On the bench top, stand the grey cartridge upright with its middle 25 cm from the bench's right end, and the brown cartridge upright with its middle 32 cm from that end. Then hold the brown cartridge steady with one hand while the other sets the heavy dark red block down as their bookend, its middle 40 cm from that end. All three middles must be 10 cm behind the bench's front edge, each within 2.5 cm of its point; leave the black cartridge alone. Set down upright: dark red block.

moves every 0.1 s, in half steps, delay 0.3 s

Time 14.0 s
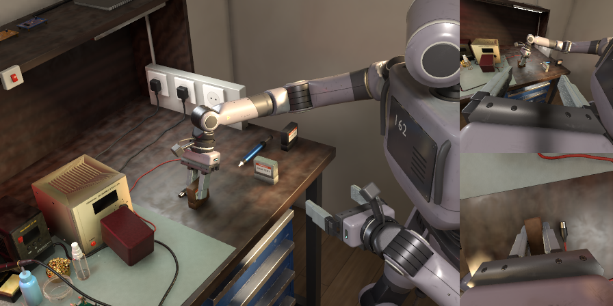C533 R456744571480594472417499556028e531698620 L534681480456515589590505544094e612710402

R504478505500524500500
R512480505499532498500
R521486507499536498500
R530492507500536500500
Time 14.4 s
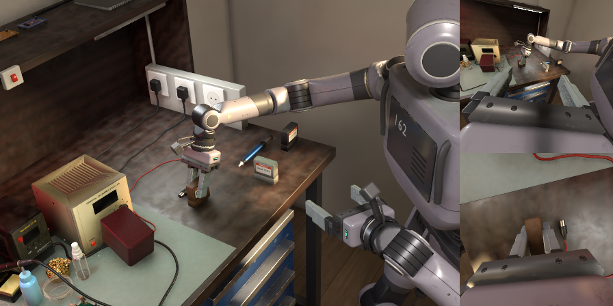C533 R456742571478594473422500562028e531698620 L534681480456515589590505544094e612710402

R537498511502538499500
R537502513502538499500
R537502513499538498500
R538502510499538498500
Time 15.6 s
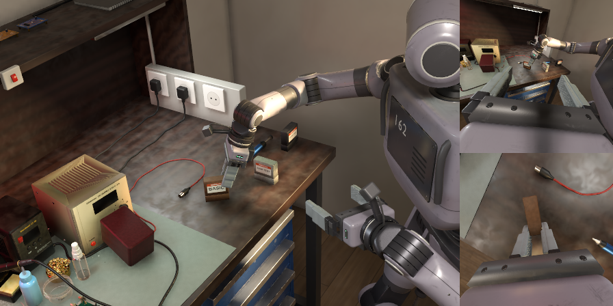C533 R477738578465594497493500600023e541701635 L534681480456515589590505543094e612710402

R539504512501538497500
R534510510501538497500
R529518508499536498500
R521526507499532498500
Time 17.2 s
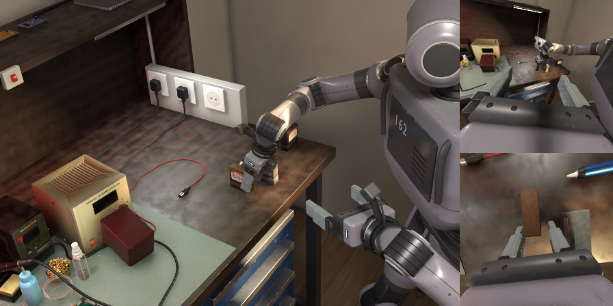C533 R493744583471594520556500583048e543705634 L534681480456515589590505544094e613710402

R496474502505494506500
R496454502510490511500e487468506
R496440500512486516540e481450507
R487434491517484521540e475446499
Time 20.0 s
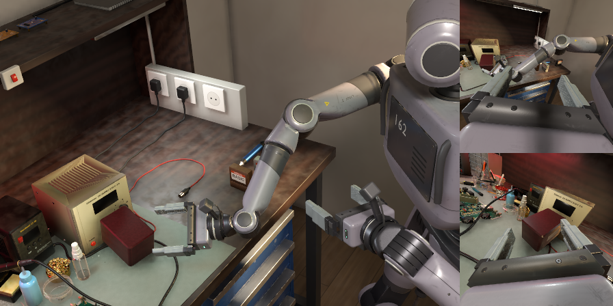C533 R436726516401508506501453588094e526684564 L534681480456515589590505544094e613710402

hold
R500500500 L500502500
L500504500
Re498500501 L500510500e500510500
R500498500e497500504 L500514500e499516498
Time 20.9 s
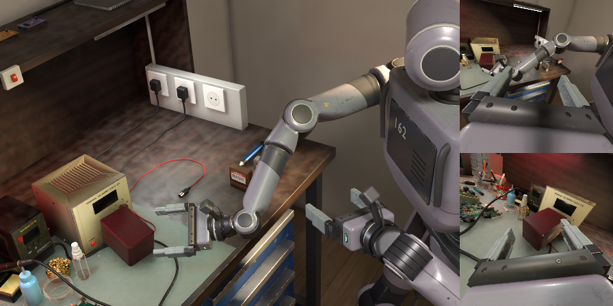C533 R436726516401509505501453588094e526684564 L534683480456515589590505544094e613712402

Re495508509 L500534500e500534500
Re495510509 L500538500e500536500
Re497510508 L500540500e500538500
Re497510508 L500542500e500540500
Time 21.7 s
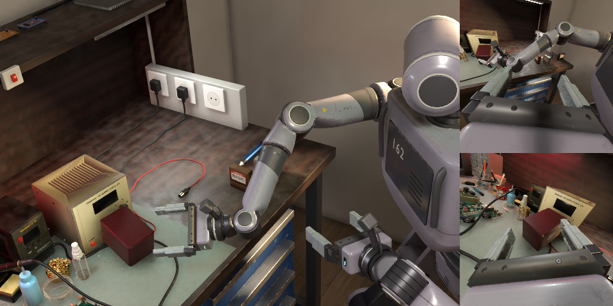C533 R436726516401509505501453589094e524687568 L534699480456515589590505544094e613726403

Re501516506 L500542500e500542500
R500500500e502516508 L500540500e500542500
Re501518506 L500540500e500540500
Re503516505 L500538500e499538498
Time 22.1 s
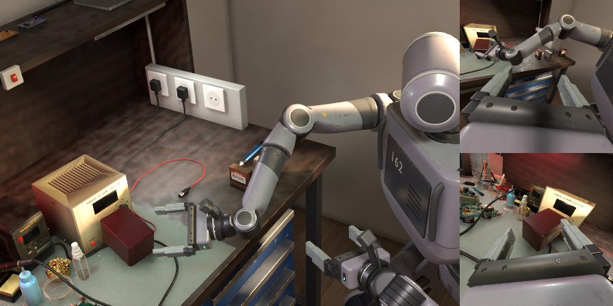C533 R436726516401508505501453588094e524690569 L534708480456515589590505543094e613735403

Re503518505 L500534500e497538499
Re503516505 L500530500e497534499
Re502512504 L500526500e500528500
R500502500e503510501 L500522500e500522500
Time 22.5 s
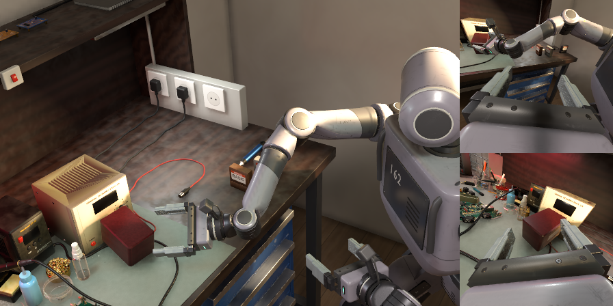C533 R436726516401508506501453588094e524694571 L534717480456515589590505544094e613744403

Re503510501 L500520500e500518500
L500516500e500514500
L500508500
L500504500
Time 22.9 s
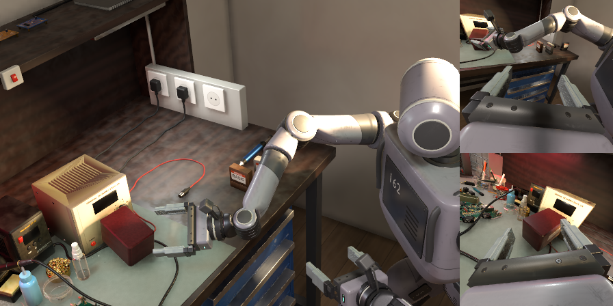C533 R436726516401508506501453588094e525697572 L534722480456515589590505543094e612751402

hold
hold
hold
R489500501
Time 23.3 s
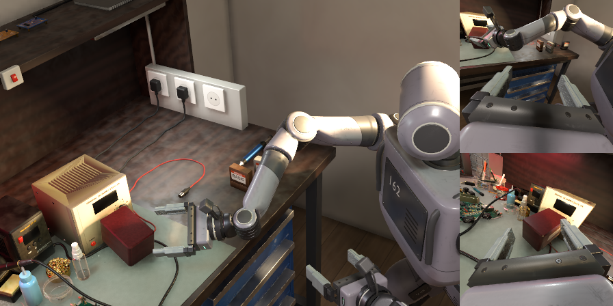C533 R436726516401508506501453588094e525698572 L534724480456515589590505544094e613752402

R476500501
R460500500498500501500
R450498498497498504500
R445500498
R447502501
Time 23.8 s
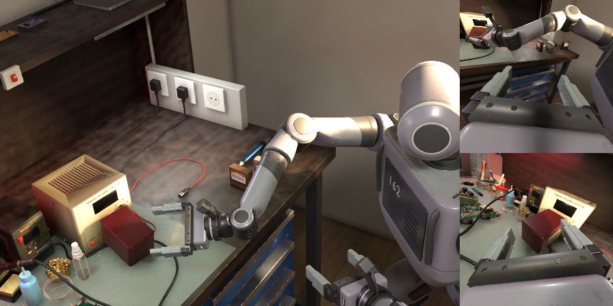C533 R434726516401508506501453588094e525699571 L534724480456515589590505544094e613753402

R455502499
R464502500
R478502500
R487502502
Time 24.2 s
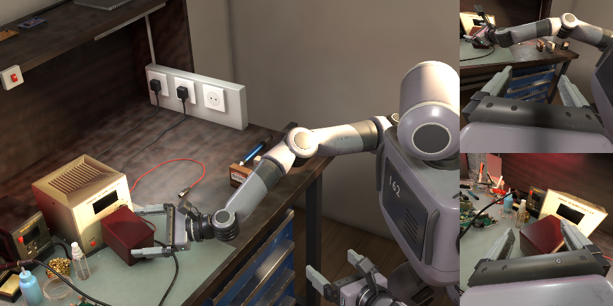C533 R422726517400507505501454589094e525707565 L534724480456515589590505544094e613753402

hold
hold
hold
hold
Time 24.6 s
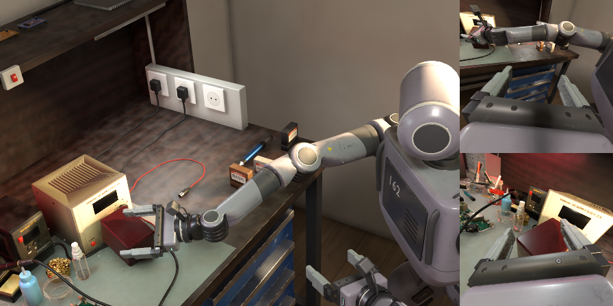C533 R417726517400507505501454589094e527714559 L534724480456515589590505544094e613753402

R501500502498502501500
R501500506
R503500512500504500500
R505500515502506499500
R505500515502508499500
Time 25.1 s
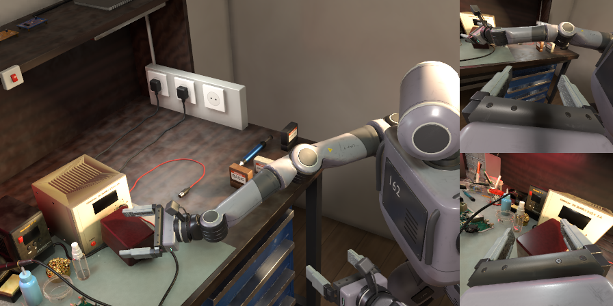C533 R417726517400507505502455589094e528714559 L534724480456515589590505544094e613753402

R505502515500508500500
R507502514500508500500
R508502516502508499500
R507504519504510498500
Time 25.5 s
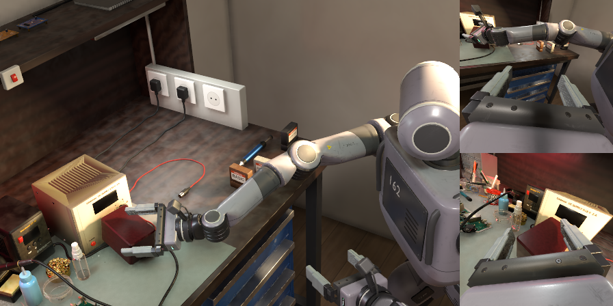C533 R418726518401507508504455589094e527712560 L534724480456515589590505544094e613753402

R506504522502510499500
R508506521502510499500
R508506521504510498500
R507508519504510498500
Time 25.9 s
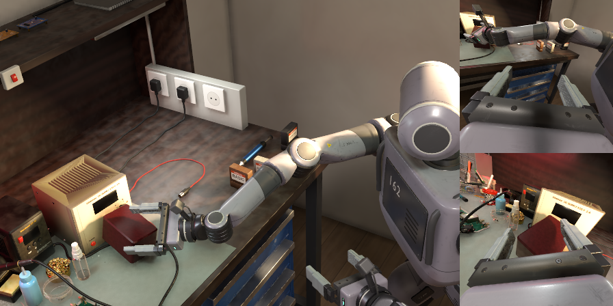C533 R420725520401507513509455589094e527711561 L534724480456515589590505544094e613753403

R509506518504510498500
R509506518504510498500
R509506518504508498500
R509508518504510498500
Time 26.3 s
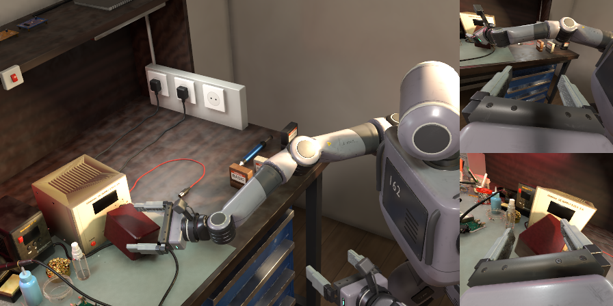C533 R422725521402506518513456589094e527710562 L534724480456515589590505544094e613753403

R506506517504510498500
R503506516504508498500
R502506517
R501506515
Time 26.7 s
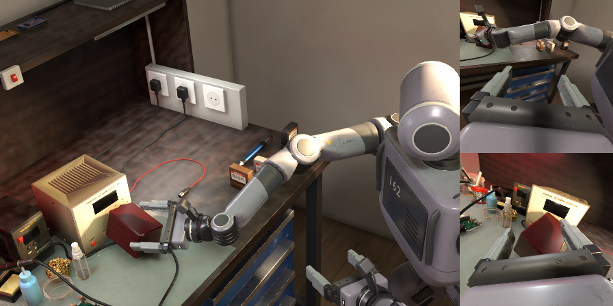C533 R425725522403506523518456588094e526709562 L534724480456515589590505544094e613753402

hold
hold
R496506511
R495506507
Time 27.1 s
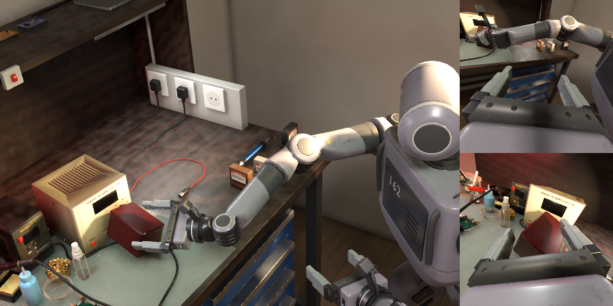C533 R426725523403506525519456588094e526708562 L534724480456515589590505544094e613753402

R494504501
R492502497502502499500
R490500494497500499500
R490500489494498501500
R491500486492496502500
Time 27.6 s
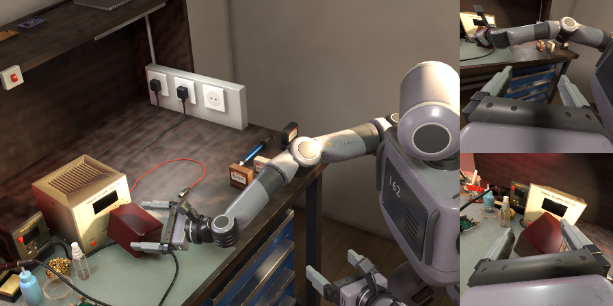C533 R425726523404507525520455587094e527709560 L534724480456515589590505544094e613753403

R489500487492496502500
R491498491495496503500
R495500494496498502500
R496500497498498501500
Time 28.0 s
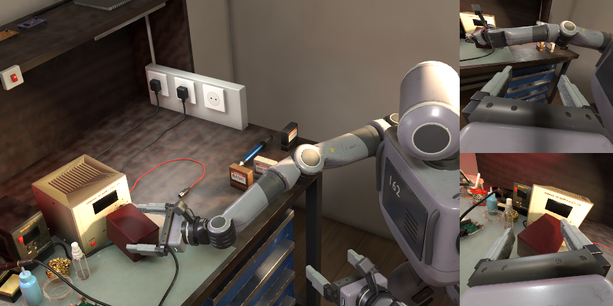C533 R423726520403507523518460590094e529713556 L534724480456515589590505544094e613753402

hold
hold
hold
hold
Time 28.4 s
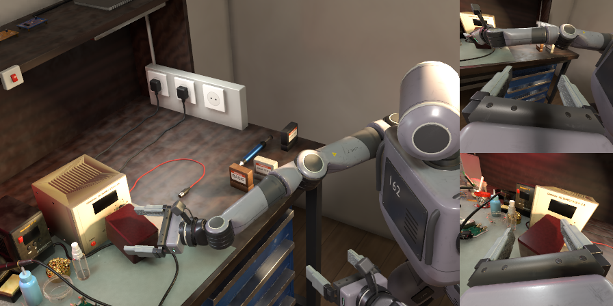C533 R421726519403507521517462591094e530715554 L534724480456515589590505544094e613753402

R498502501
R496502502500498500500
R494502501500494500500
R491500504500494500500
R493502503
R498502505
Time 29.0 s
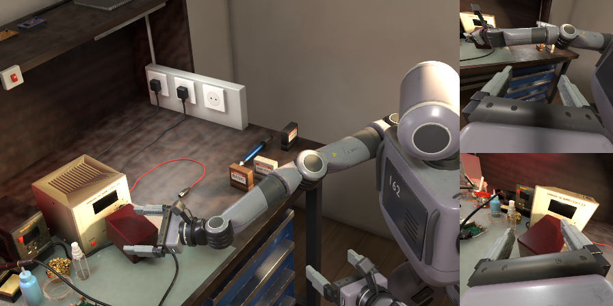C533 R421726519402507521517462591094e530715554 L534724480456515589590505544094e613753403

R502500508500502500500
R504498513500506500500
R507500514500508500500
R506500513498508501500
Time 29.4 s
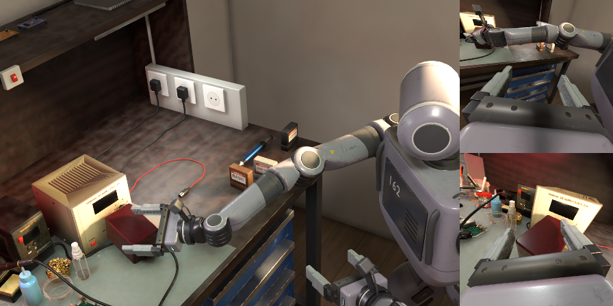C533 R420726520402507518514462592094e528714557 L534724480456515589590505544094e613753403

R508500512496508502500
R510500511496510500500
R510498511496510500500
R508498512498510501500
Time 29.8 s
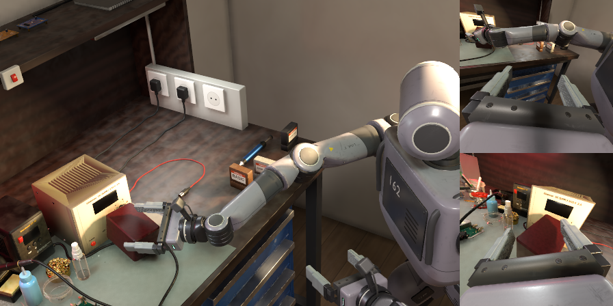C533 R421726522403507522518463591094e528713558 L534724480456515589590505544094e613753403

R508498512498510501500
R509498514496510500500
R510500515494510501500
R510500515495510503500
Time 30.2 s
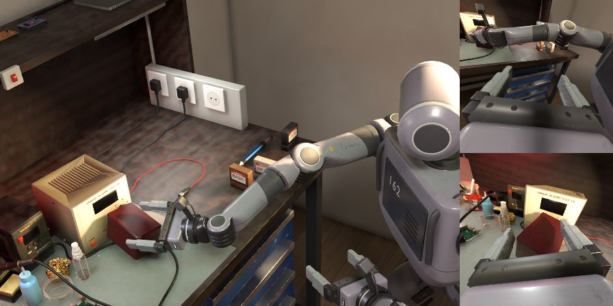C533 R423725524404507528524467591094e528712557 L534724480456515589590505544094e613753403

R509502514492512502500
R509504514490512503500
R509504514490512503500
R509504514490512503500
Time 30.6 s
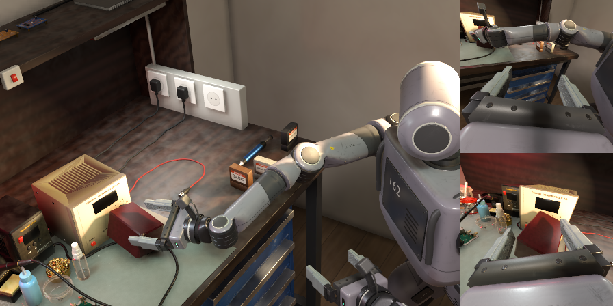C533 R426725525406507533530471591094e529712557 L534724480456515589590505544094e613753403

R511504513490512503500
R511504513490512503500
R507504510492510502500
R504504509
